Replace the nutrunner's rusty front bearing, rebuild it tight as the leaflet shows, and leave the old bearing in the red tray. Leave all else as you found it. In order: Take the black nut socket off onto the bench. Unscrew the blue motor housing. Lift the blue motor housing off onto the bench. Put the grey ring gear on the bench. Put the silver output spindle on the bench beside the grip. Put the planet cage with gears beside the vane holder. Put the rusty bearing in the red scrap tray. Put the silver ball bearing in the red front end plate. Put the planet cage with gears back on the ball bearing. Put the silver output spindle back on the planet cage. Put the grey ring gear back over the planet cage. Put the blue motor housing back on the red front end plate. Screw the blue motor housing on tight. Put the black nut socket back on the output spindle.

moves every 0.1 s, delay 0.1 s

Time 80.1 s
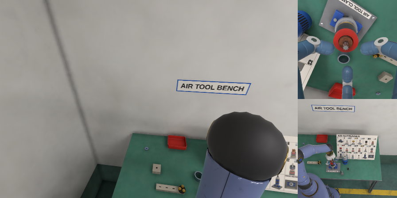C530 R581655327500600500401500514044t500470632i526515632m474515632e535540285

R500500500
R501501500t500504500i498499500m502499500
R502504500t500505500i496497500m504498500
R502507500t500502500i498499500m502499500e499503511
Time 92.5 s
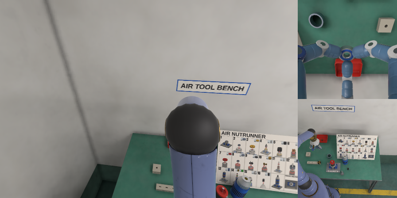C530 R548646361500600500420500560019t500481633i515508633m485509633e520542295

R543502459
R541500459t500505497i494497496m506496496
R541500460t500506497i493496496m507496495
R539501461m507495495
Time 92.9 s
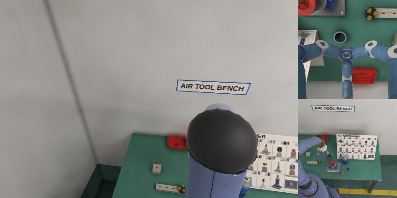C530 R565647344500600500420500560019t500481632i515508632m485508633e528540286

R536504464
R527508473
R518511484
R508508492
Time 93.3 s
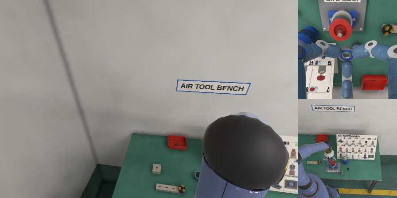C530 R579648330500600500420500560019t500481633i515508632m485508633e532539283

R503503497t500504498i497498498m504497497
hold
hold
hold
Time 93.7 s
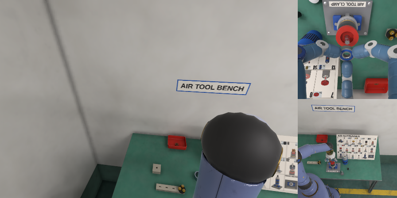C530 R581650328501600500420501560019t500481633i515508632m485508633e532539285

hold
R500501500
R499503500
R499504500
R499505499
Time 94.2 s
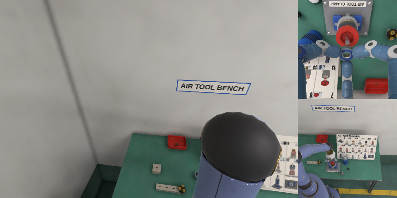C530 R581651328501600499420501560019t500481633i515508632m485509633e532539285

R499506498e497501507
R500506499e497502508
R500505499
R500505499
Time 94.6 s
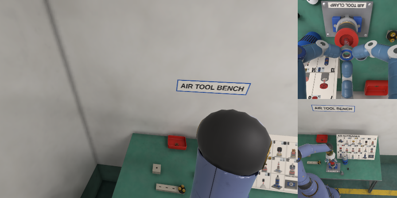C530 R581653327501600499420501560019t500481633i515508632m485509633e531540287

R499505499
R499505500
R500505500
R501505500
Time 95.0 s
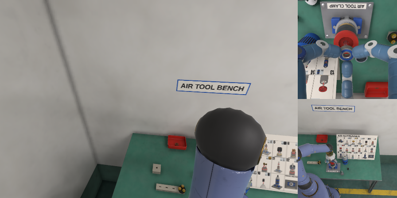C530 R581656327501600499420501560019t500481633i515508632m485509633e531540289

R501505500
R500505500
R500506500
R500506500
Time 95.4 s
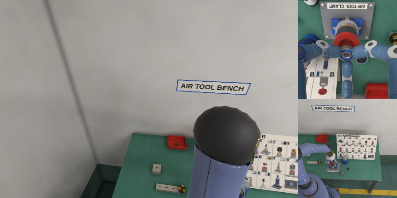C530 R581658327501600499420501560019t500481633i515508632m485509633e531541292

R500506500
R500506500
R500506500
R500505500
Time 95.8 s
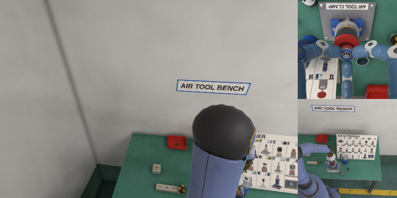C530 R581660327501600499420501560019t500481633i515508632m485509633e532542294

R500505500
R500505500
R499504501
hold
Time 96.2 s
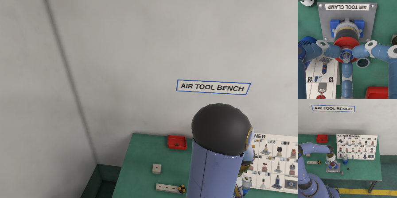C530 R581663327501600499420501560019t500481633i515508632m485509633e532543296

R500500500
hold
hold
Rt500502499i499499500m502498499
Rt500499500i499500500m501500500
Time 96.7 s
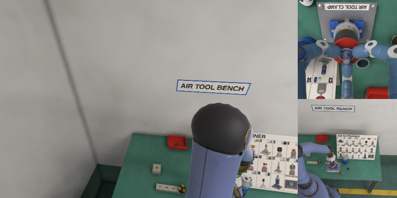C530 R581663327501600499420501560019t500481633i515508632m485509633e532543297

Ri501501500m499501500
R500498500t500498500i502501500m498501500
R500488500500498500500t500497500i503502500m497502500
R498477502500495500500t500493500i507504500m493504500
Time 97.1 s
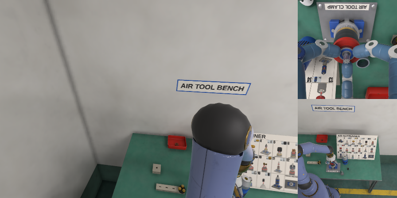C530 R581663327501600499420501560022t500480633i516509633m484509633e532543296

R485471506500492500500t500488501i511507500m489506500
R470472511500491501500t500491500
R456481516499490501500
R450492520499489500500
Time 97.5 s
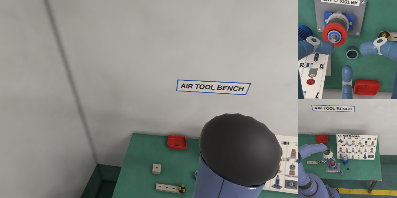C530 R573651331501600500414501551045t500469633i526515633m474515633e531539283

R449505521500489500500m499501500
R451516520500489501500
R457530517500489501500
R465541513500489501500
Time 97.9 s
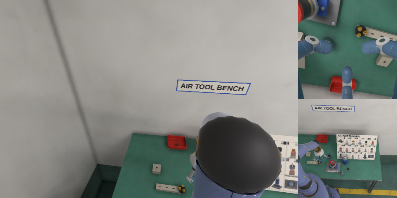C530 R552655339501600499407502537048t500468633i528516633m472516633e528538281

R475548508500489501500
R485550504501490501500
R495544501501490501500
R500534500501490501500
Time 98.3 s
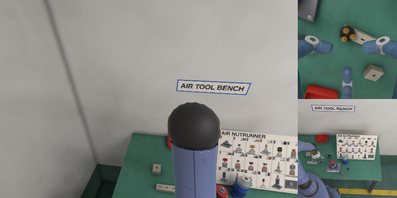C530 R543674342501600499402501522048t500468633i528516633m472516633e521544299

R501519499
R501507499501497500500
hold
R500500499500500500500
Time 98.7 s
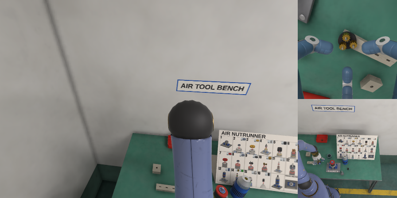C530 R543681342501600500401501514048t500468633i528516633m472516633e522548307

R500500500
hold
hold
hold
R501515500
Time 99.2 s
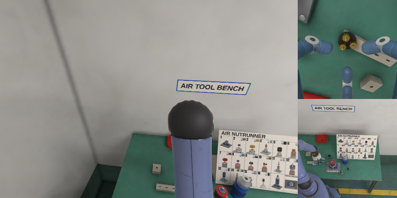C530 R543681342501600499401501514048t500468633i528516633m472516633e522548307

R501529500
R501532500e509518528
R500524500e508514521
R499515499
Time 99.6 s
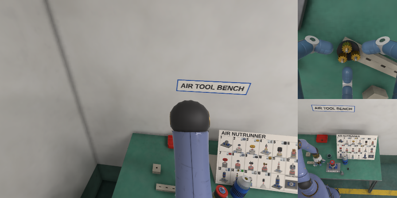C530 R544691342501600499401501514048t500468633i528516633m472516633e525553316

R499508500
hold
hold
hold
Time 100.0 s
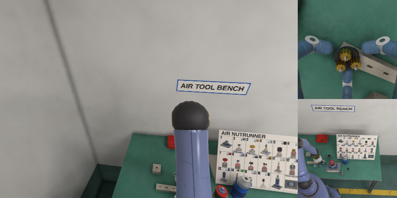C530 R543695342501600499401501514048t500468633i528516633m472516633e527555320

Rt500505500i495497500m505497500
R500499501t500510500i490494500m510495500
Rt500510500i490494500m510494500
R500500500t500506500i495497500m505497500
Rt500501498i498499498m502499498
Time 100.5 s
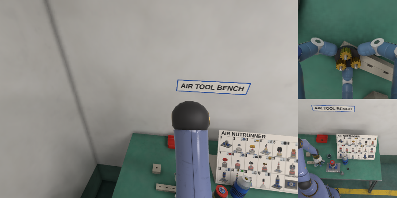C530 R543694342501600499401501514033t500476633i521512634m479512633e526555319

R500501499500499500500t500504496i493496495m506496495
R500500500t500507495i489494493m511494493
R501498500t500508496i489493493m511493493
R500490499500501500500
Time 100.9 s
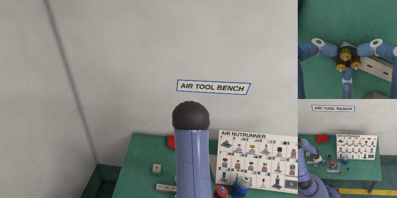C530 R543695342501600499401501513031t500476632i520512632m479512632e527555319

R499481499500502500500
R499467500500505500500m511494494
R501456502500509500500
R504447502500510500500
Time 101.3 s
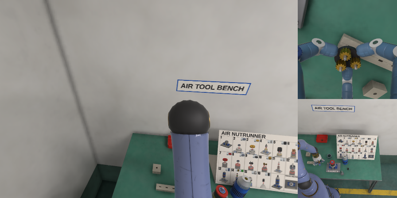C530 R543685342501600500402501518031t500476632i520511632m480512632e523551313

R509441499500511500500
R514442495499511500500
R519447491499511500500
R528455488499511499500t500507497i490495495
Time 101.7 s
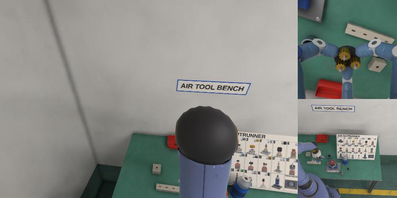C530 R547661341500600500406500533028t500477632i519510631m481511631e523541291

R537464484499511499500
R546478482499511500500t500508496
R552490481499511500500
R553500481499511499500
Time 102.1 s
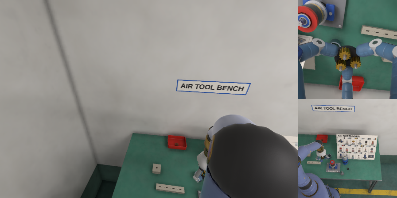C530 R560649335500600500411500546030t500476633i520511632m480511632e531538277

R549505482499511499500
R536511487499509499500e496506532
R522515493499506499500e496506530
R510511498e498504519
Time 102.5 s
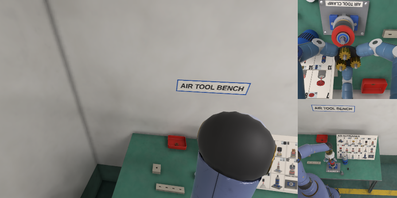C530 R580652328500600499419500559031t500476633i520511632m480512632e531539285

Re499501506
hold
hold
R500500500
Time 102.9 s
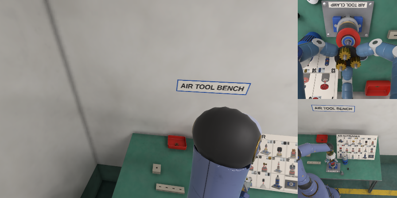C530 R582654328500600499420501560031t500476632i520511632m480512632e530540290

R499501499
R499503499
R499504500
R499504500
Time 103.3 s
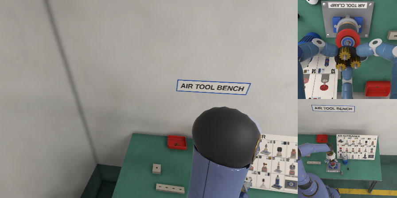C530 R581655327500600499420501560031t500476632i520511632m480512632e530541290

R499504499
R499505499
R500505499
R501505499
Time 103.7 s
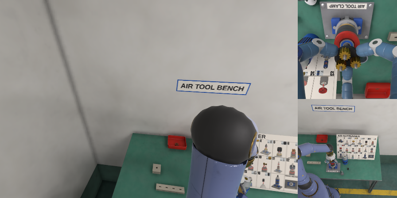C530 R581657327500600499420501560031t500476632i520511632m480512632e530541292

R500505499
R499505500
R500505500
R500505500
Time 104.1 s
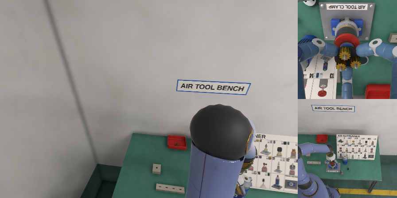C530 R581659327500600499420501560031t500476632i520511632m480512632e531542294

R500505500
R500505500
R500505500
R499505500
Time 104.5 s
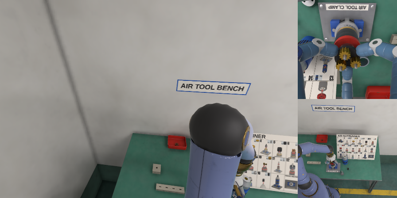C530 R581661327500600499420501560031t500476632i520511632m480512632e531542296

R499505500
R500504500
R500503500
hold
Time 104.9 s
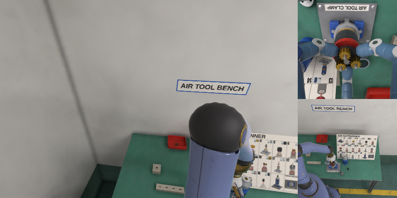C530 R581663327500600499420501560031t500477632i520511632m480512632e531543298

hold
Rt500507496i490495495m510494495
Rt500503498i496498498m504498498
Rt500499500i500499500m501500500
R500497499t500499500i501500500m499500500
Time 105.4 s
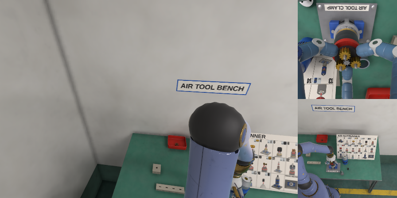C530 R581664327500600499420501560031t500476632i520512633m479512633e531543298

R500487499t500498500i501501500m499501500
R501476497i502501499m498501499
R509468490t500496499i504503499m497502499
R520468481t500495500i505503500m496503500
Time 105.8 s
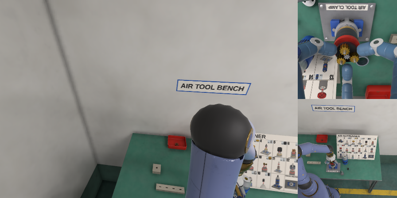C530 R581658326500600499420501560035t500474633i522512633m478513633e531541293

R532479471m496502500
R539494465
R538512467
R533526471
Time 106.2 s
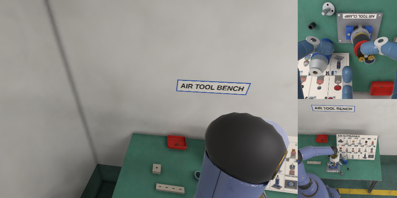C530 R593650316500600500420500560045t500469633i526515633m474515632e534540286

R524540479e525517542
R515547488e528520539
R507545495e526519529
R502534498e519514518
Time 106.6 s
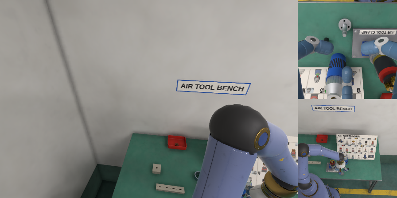C530 R602662307500600499420500560046t500469633i526515633m473515632e544546301

R499518499
R499506500
hold
R500500500
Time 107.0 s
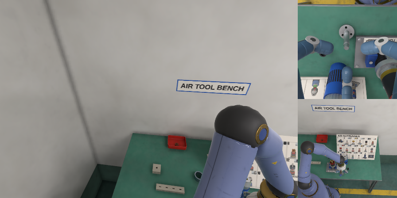C530 R603674306500600499420501560046t500469633i526515633m473515632e549550306

R500502500t500501500i497499500m502499500
R500514499500498500500t500507500i496498500m504498500
R501526498500495500500t500509500i496497500m504498500
R501534498500494500500t500506500i496497500m504498500e528513504
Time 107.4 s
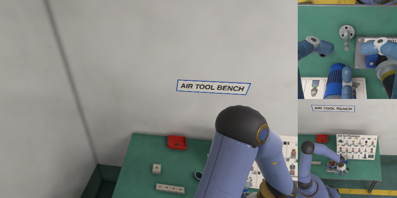C530 R604676306500600499419501559042t500471633i525514633m474514632e551551307

R500534498500494500500t500503500i496497500m504498500e532512498
R500527499501495500500m504498500e527509493
R500517501501497499500t500500499i497499498m503499499e519506492
R500511501t500499500i499500500m501499500e512503494
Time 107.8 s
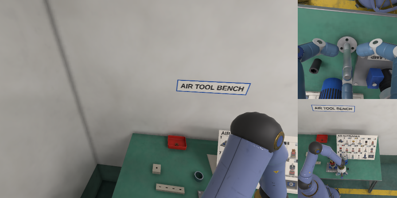C530 R603689306500600499415500552030t500477633i520511633m479512632e562556307

R500506501t500500499i497499499m502499499e508502496
R500503500t500504498i494496497m506496497
R500501500t500501500i499499500m501499500
Rt500500501i502501501m499501501
